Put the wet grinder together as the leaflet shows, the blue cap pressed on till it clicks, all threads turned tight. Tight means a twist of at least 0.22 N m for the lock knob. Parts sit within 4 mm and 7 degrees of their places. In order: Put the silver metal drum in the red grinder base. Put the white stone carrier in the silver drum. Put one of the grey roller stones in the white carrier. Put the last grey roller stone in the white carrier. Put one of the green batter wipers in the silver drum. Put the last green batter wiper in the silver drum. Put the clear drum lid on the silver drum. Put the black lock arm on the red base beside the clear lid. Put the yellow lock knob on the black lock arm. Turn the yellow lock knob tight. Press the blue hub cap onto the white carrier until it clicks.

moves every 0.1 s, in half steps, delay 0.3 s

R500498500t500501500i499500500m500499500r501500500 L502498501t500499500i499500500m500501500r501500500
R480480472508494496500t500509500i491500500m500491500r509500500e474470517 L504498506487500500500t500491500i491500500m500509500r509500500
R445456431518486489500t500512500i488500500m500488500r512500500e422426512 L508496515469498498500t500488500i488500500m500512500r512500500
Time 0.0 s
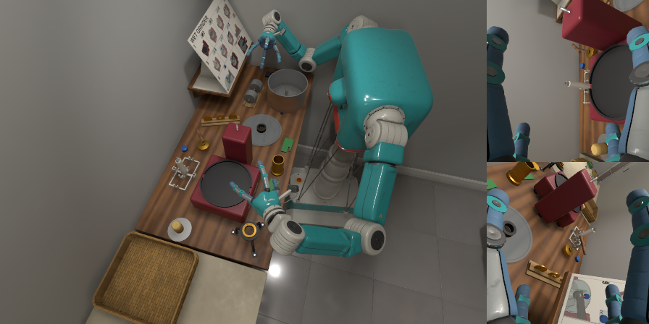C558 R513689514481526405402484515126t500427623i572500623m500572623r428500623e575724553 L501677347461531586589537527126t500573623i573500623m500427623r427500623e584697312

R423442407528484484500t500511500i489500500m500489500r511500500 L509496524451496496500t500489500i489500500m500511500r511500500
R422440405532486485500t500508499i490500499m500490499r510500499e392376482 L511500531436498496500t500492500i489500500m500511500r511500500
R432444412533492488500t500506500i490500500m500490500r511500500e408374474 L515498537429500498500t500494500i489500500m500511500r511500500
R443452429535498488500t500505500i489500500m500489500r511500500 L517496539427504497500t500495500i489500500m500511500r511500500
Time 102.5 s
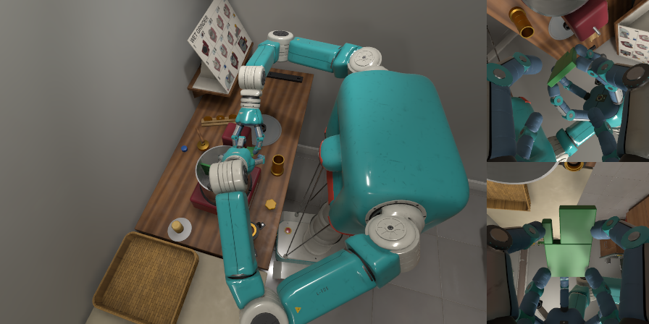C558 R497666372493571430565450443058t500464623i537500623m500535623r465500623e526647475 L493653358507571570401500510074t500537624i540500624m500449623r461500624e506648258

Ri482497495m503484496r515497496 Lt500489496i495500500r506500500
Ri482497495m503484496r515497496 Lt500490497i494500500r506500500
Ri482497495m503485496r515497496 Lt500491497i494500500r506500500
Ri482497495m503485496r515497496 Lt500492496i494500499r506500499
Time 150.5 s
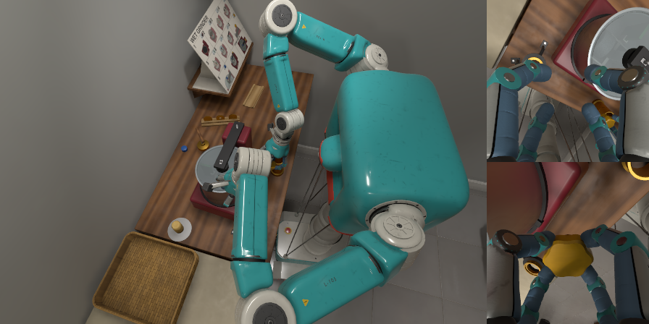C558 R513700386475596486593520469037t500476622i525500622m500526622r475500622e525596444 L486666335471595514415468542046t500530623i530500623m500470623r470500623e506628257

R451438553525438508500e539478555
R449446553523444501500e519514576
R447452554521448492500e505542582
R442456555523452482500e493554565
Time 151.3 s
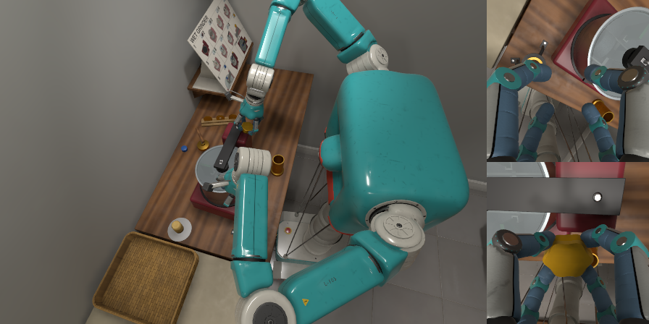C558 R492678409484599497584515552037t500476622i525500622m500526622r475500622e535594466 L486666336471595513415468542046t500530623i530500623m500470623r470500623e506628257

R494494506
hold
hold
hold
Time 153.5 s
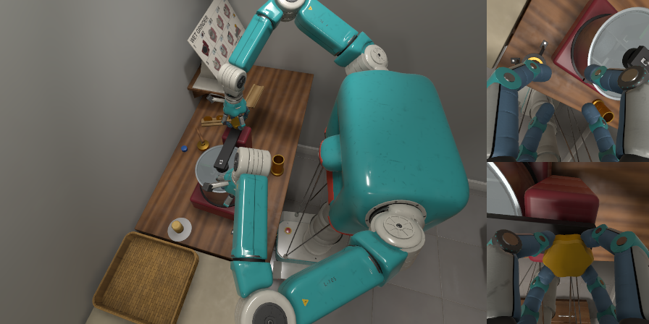C558 R485686416499600501597500525037t500475622i525500622m500526622r475500622e530600464 L486666336472595513415468542046t500530623i530500623m500470623r470500623e506628257

R504500499500622500500t500519491i471500484m500472485r528500485e501476471
R503500499502620501500i472500485m500473486r527500486
R503500499502618501500t500518491
R503500499499620502500t500518492i473500486m500473487
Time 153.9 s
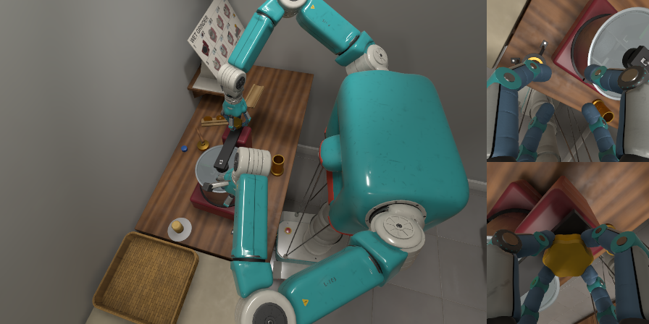C558 R485686416500600502586501448037t500475622i525500622m500526622r475500622e530595459 L486666336471595513415468542046t500530623i530500623m500470623r470500623e506628257

R503500499500620500500e499500496
R503500499500620500500m500474487r526500487e497508503
R503500499500620500500e497504501
R503502499500620500500e498502499
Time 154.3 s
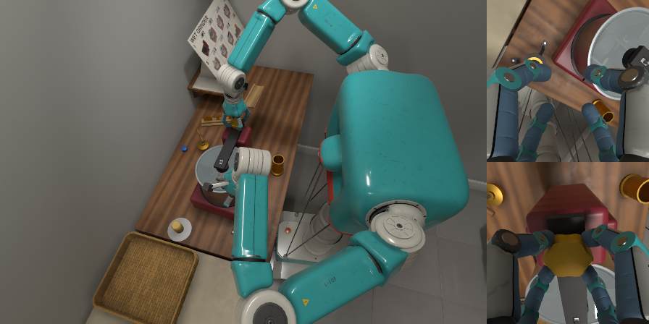C558 R485686416501600502514502401037t500475622i525500623m500526622r475500622e530593455 L486666335471595513415468542046t500530623i530500623m500470623r470500623e506628257

R503502499500620500500e497504501
R502500501500620500500e499504504
R502500501500622500500i474500487
R503502499500620500500e501498498
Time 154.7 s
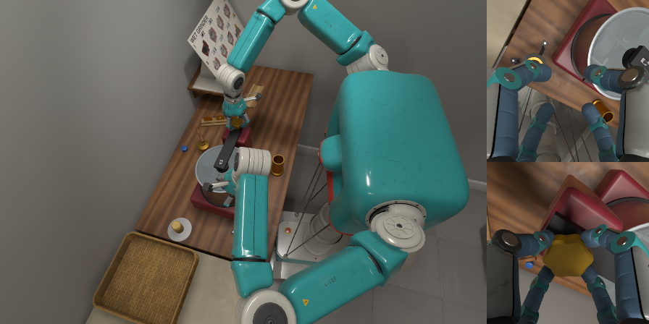C558 R485686416502600501424502435037t500475622i525500623m500526622r474500622e530593456 L486666335471595514415468542046t500530623i530500623m500470623r470500623e506628257

R503502499500618500500
R502500501500620500500e501498498
R502500501500620500500
R502502501499622502500e502494494
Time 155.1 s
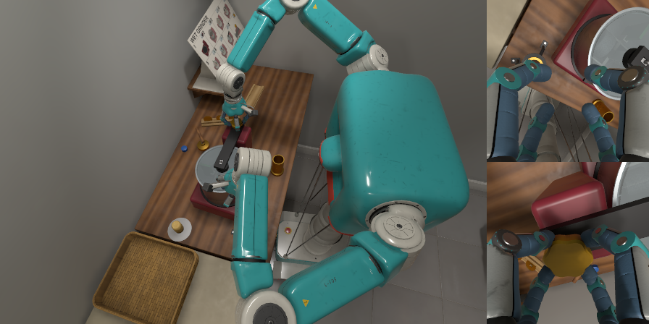C558 R485686416502600500402502518037t500475622i525500623m500526622r474500622e531592455 L486666336471595513415468542046t500530623i530500623m500470623r470500623e506628257

R502500501499620502500e502496494
R504500501500622500500e501498496
R503502499500620500500e501496492
R504502499500618500500
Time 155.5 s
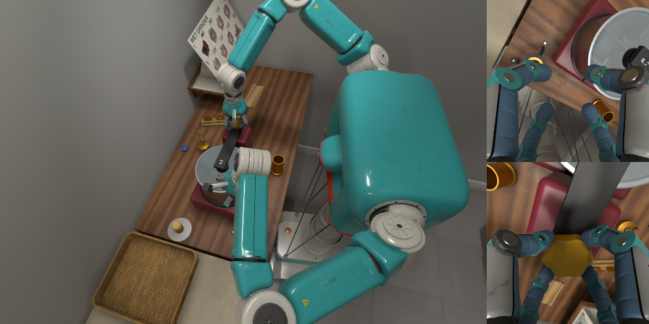C558 R485686416500600499444501583037t500475622i525500623m500526622r474500622e531591454 L486666335471595514415468542046t500530623i530500623m500470623r470500623e506628257

R504500499499610502500
R504502499500570500500
R504500499500526500500
R504500501500506500500
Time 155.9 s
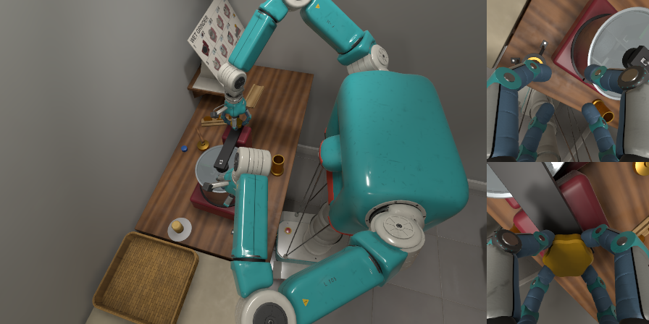C558 R485686416499600500532500595038t500475622i525500623m500526622r475500622e532588450 L486666335471595513415468542046t500530623i530500623m500470623r470500623e506628257

hold
R504500499500504500500t500521489i469499482m500470483r530499483
R504502499500526500500t500530482i459499470m500460471r540499471e496502499
R504500499500548500500t500531480i458499467m500458469r542499469
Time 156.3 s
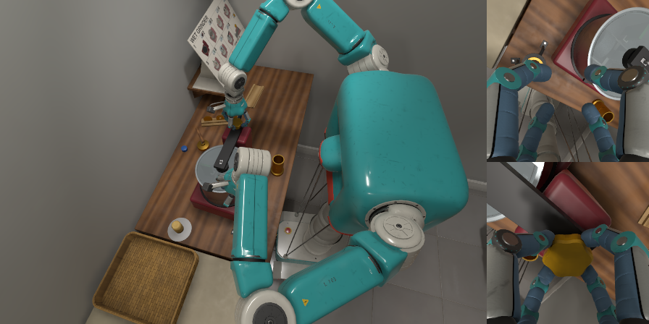C558 R485686416499600500538501593038t500475622i525500623m500526622r474500622e532587450 L486666335471595514415468542046t500530623i530500623m500470623r470500623e506628257

R504500499500536500500i457499467
Rm500458469
Rt500531480i457499466m500458468r542499468
hold
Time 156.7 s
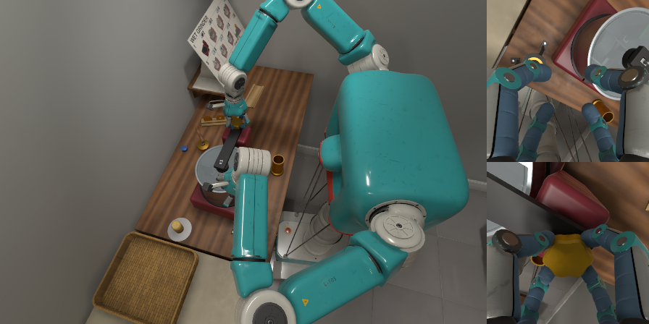C558 R485686416499600500558501581037t500476622i525500622m500525622r475500622e532587448 L486666335471595514415468542046t500530623i530500623m500470623r470500623e506628257

Rt500525486i464499477m500465478r535499478
Rt500509497i486500495m500486495r514500495
R504500499500498500500t500499500i501500500m500501500r499500500
R504500499500496500500t500498500i502500500m500502500r498500500
R504500501501486498500t500497500i502500500m500503500r497500500
R502500501501448498500t500497500i503500500m500503500r497500500
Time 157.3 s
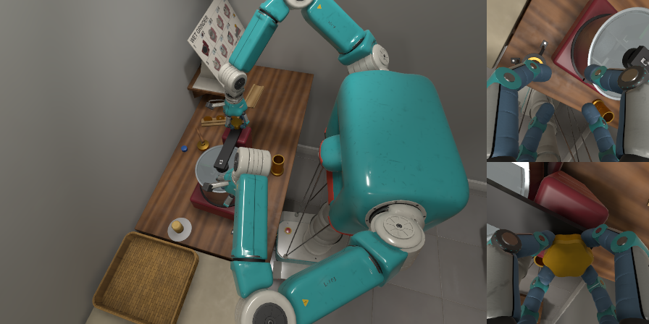C558 R485686416499600500558501582039t500474622i526500623m500527622r474500622e532587448 L486666335471595514415468542046t500530623i530500623m500470623r470500623e506628257

R503500499500406500500t500494500i506500500m500505500r495500500
R502498501500386500500i506500500m500504501r495500501
R502496501500382500500t500497501i504500500m500503501e495528534
R502496501500384500500
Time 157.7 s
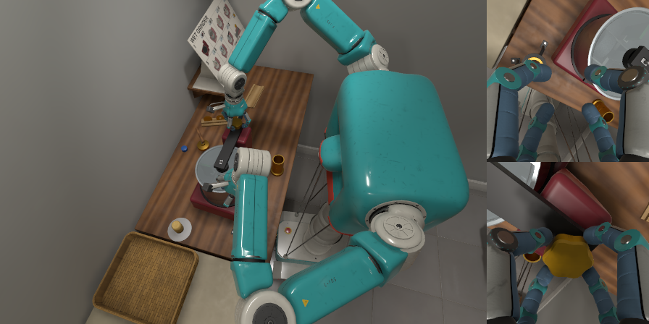C558 R485687416500600500512500599049t500468622i531500623m500531622r469500622e531590453 L486666335471595514415468542046t500530623i530500623m500470623r470500623e506628257

R503496499500382500500m500501500
R500496500500380500500e493526523
R502498501501382498500
R503498499501382498500
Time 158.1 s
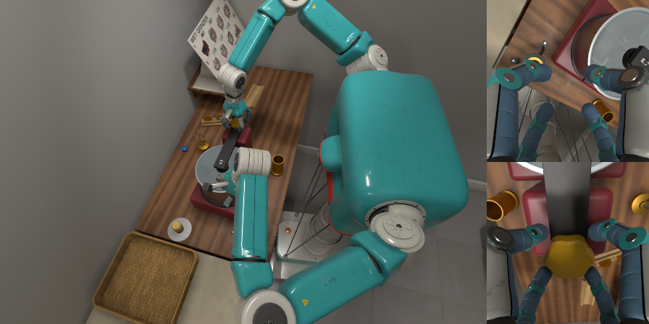C558 R485686416500600499439501579053t500467623i534500623m500533623r467500623e530596460 L486666335471595514415468542046t500530623i530500623m500470623r470500623e506628257

R501498498500382500500e495524515
R500496500500382500500
R502496501501382498500e496520511
R503498499501382498500
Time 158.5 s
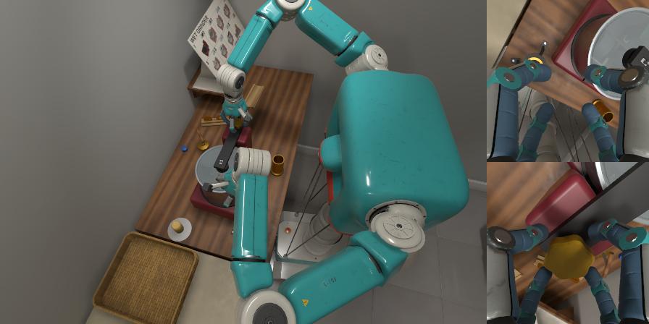C558 R485687416502600500400502502053t500467623i534500623m500533623r467500623e529602464 L486666335471595514415468542046t500530623i530500623m500470623r470500623e506628257

R503498499500382500500e495520509
R502498501500382500500
R502496501501382498500e498516508
R503498499501382498500
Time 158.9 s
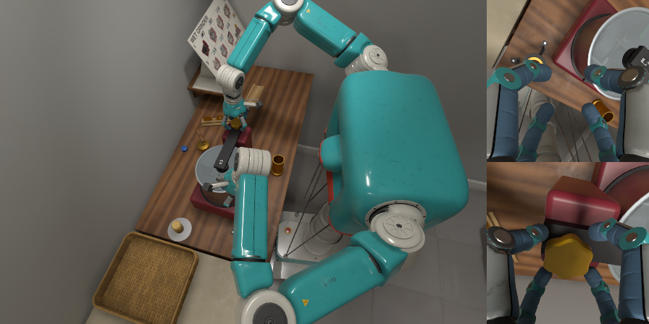C558 R485686416502600501436502424053t500467623i534500623m500533623r467500623e528606467 L486666335471595514415468542046t500530623i530500623m500470623r470500623e506628257

R503498499500382500500e498516508
R503498499500382500500
R502496501500380500500e499514508
R502496501501380498500
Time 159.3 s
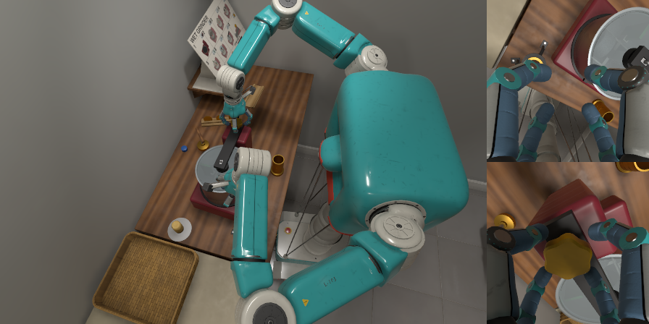C558 R485686416501600502518502402053t500467623i534500623m500533623r467500623e527610469 L486666335471595514415468542046t500530623i530500623m500470623r470500623e506628257

R503498499501382498500e499514508
R503498499500382500500
R502498501500382500500e501512509
R504498501501380498500
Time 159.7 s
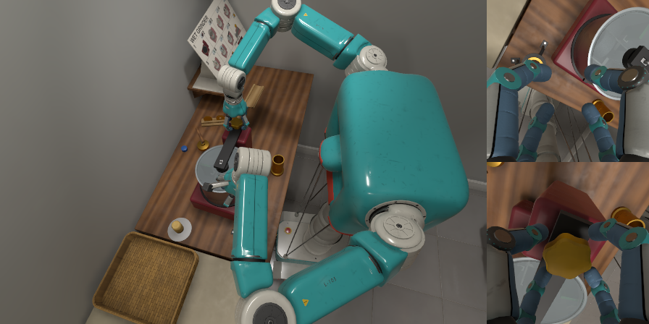C558 R485686416500600503588501453053t500467623i534500623m500533623r467500623e527614470 L486666335471595514415468542046t500530623i530500623m500470623r470500623e506628257

R503496499500388500500
R503498499500432500500
R502496501500476500500
hold
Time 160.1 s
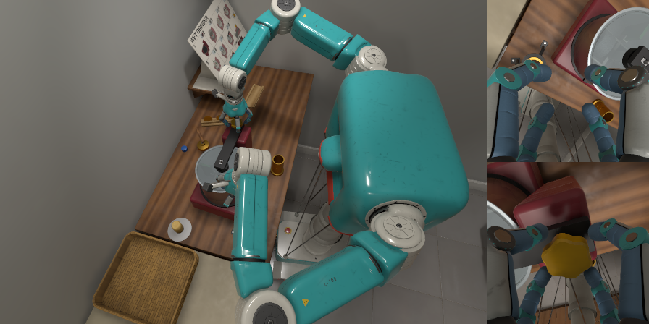C558 R485686416499600502593500537053t500467623i534500623m500533623r467500623e527617472 L486666335471595514415468542046t500530623i530500623m500470623r470500623e506628257

hold
R503498499500502500500t500504500i496500500m500496500r504500500
R503498499500512500500t500505500i490500500m500495500r505500500e499492496
R503498499500550500500t500505500m500495500r505500500
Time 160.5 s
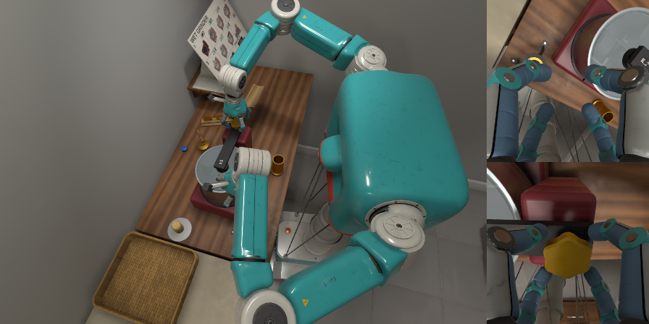C558 R485686416499600501588500547053t500467623i534500623m500533623r467500623e527617473 L486666335471595514415468542046t500530623i530500623m500470623r470500623e506628257

R502498501500590500500t500505500i495500500m500495500r505500500
R503498499499606502500t500505500i501500500m500495500r505500500e501484492
R503498499499612502500t500501499i497500499m500499499r502500499
R503498499500612500500t500508497i486500495m500489496r512500496
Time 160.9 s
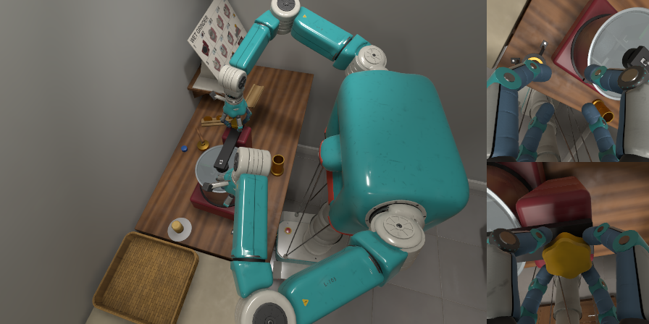C558 R485686416500600502599500513043t500472623i528500623m500528623r472500623e527616472 L486666335471595514415468542046t500530623i530500623m500470623r470500623e506628257

R502498501500612500500t500514494i477500491m500481492r519500492e499488491
R503496499500612500500t500516493i476500489m500478491r522500490
R503496499499614502500t500517492i474500488m500476489r524500488
R503496499499612502500t500519491i472500486m500475488r526500487e501486492
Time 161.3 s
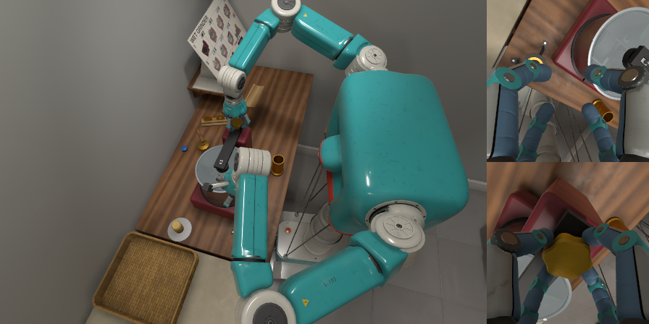C558 R485687416501600502568501427039t500474623i526500623m500526622r474500623e527613470 L486666336471595513415468542046t500530623i530500623m500470623r470500623e506628257

R503496499500612500500
R503496499500612500500r526500487e501482490
R503496499500612500500
R503496499502612501500e503480490
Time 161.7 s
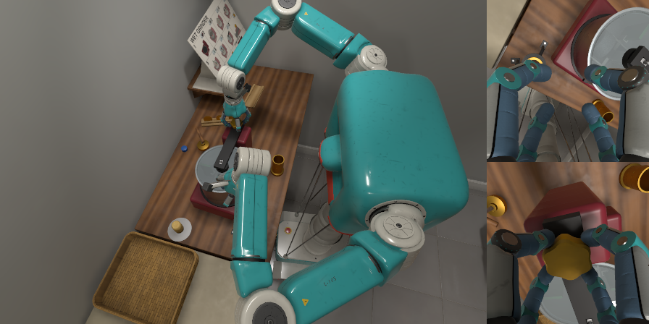C558 R485687416502600502491502400038t500474623i526500623m500526622r474500623e527610469 L486666335471595513415468542046t500530623i530500623m500470623r470500623e506628257

R503496499501612503500
R503496499499612502500e505480491
R502496501500612500500
R503496499500612500500
